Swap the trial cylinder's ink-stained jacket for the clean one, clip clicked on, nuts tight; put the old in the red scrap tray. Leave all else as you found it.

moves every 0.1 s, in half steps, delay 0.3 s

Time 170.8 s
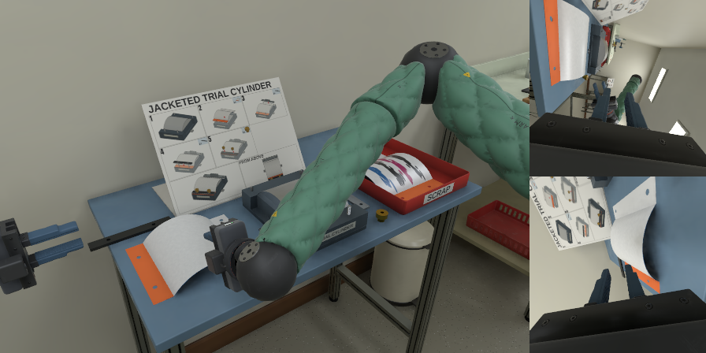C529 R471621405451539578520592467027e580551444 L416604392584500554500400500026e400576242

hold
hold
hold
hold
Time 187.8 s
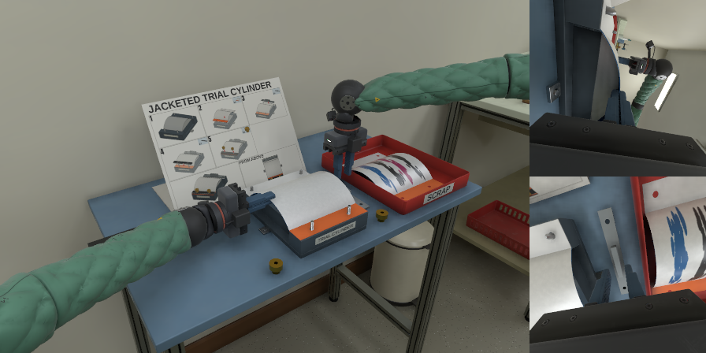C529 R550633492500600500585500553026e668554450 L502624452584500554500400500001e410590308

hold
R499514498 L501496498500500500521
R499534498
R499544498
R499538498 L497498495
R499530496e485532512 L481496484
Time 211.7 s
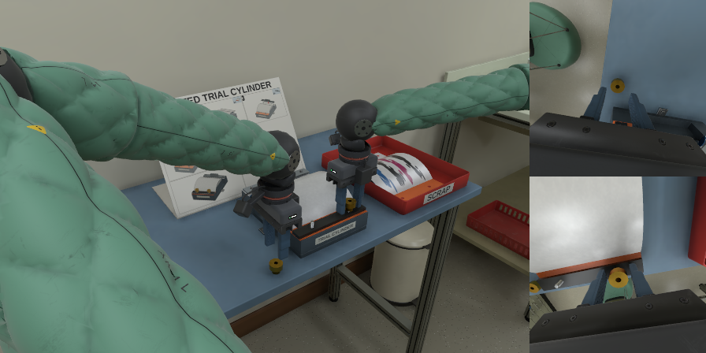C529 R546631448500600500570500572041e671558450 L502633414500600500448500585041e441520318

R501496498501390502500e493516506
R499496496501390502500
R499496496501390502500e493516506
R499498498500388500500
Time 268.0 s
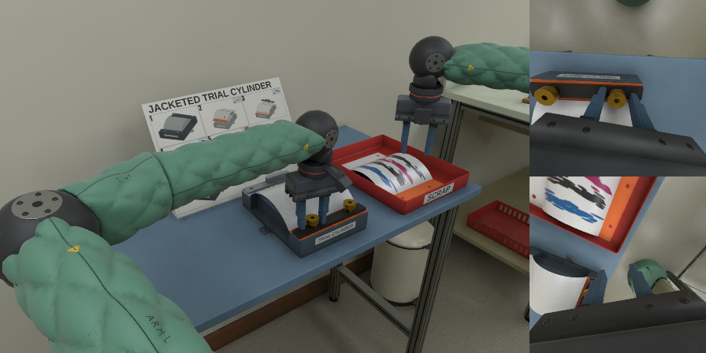C529 R586603465500600500595500469041e707564434 L522631433500600500407500463041e435569342

L477424477
L453438455
L433454435
L422464428e449490427
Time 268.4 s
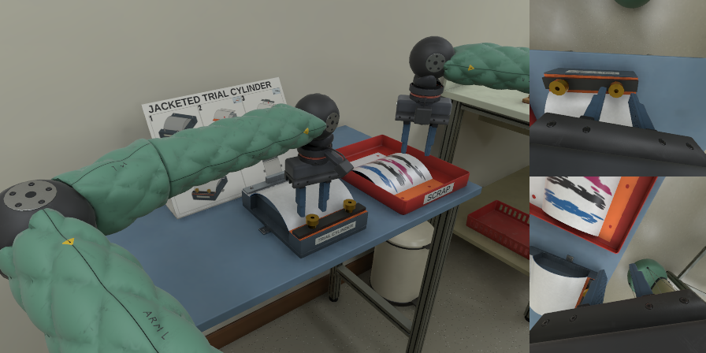C529 R586603465500600500595500469041e707564434 L522618432500600500407500463041e434562339

L422468428
L427470429
L435474437
L447478448
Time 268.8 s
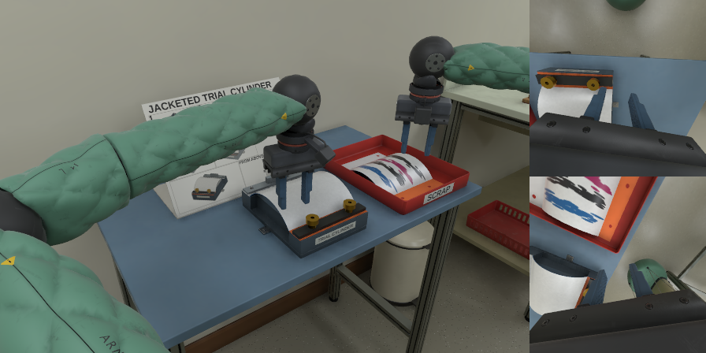C529 R585603465500600500595500469041e707564434 L507609419500600501407501463041e422559322

L461484463
L474488472e489498476
L483492482
L488494487
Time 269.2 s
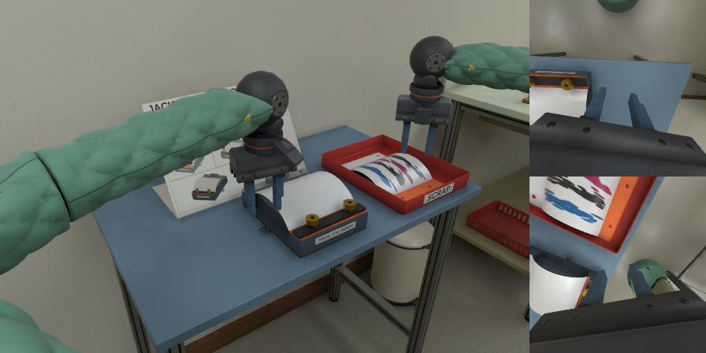C529 R586603465500600500595500469041e707564433 L495604407500600501407501463041e415560308

L491496490
hold
hold
hold
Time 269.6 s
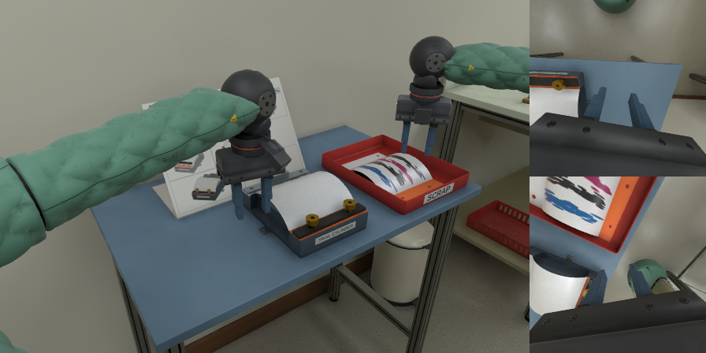C529 R586603465500600500595500469041e707564434 L491603404500600500407500463041e413559304

hold
hold
hold
hold
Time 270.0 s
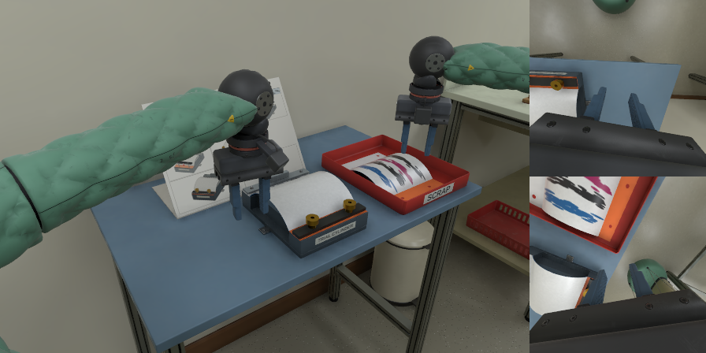C529 R586603465500600500595500469041e707564434 L491603404500600500407500463041e413559304

hold
hold
hold
hold
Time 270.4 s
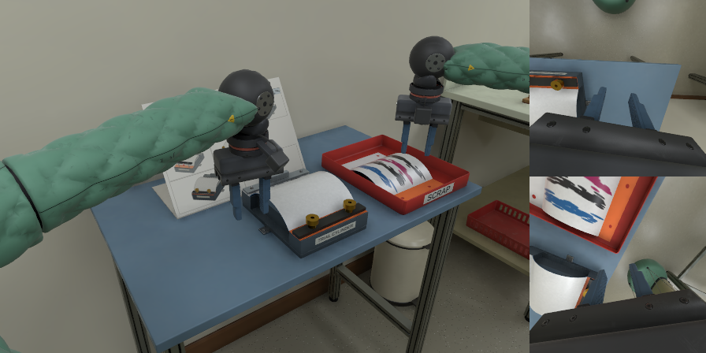C529 R586603465500600500595500469041e707564434 L491603404500600500407500463041e413559304

hold
hold
hold
hold
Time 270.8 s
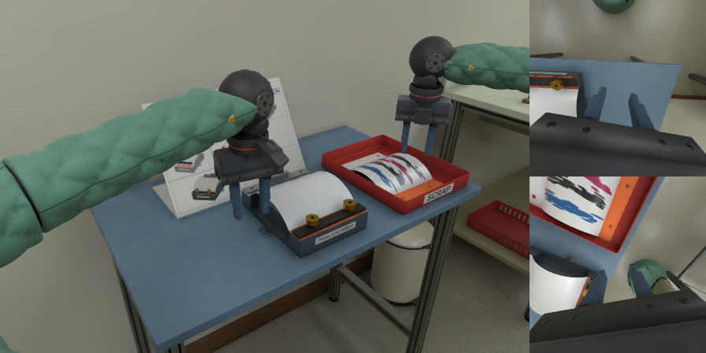C529 R586603465500600500595500469041e707564434 L491603404500600500407500463041e413559304

done
